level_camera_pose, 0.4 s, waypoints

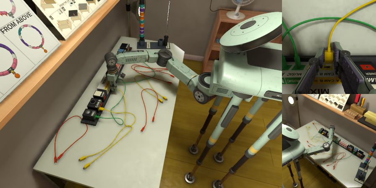R -194 924 921, 0 100 -1, -23 -1 -97, 18. Base. Camera 984, 0 73 68, 100 1 0
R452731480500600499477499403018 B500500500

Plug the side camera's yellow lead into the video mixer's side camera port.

R452732481500600499477499403000 B499500500
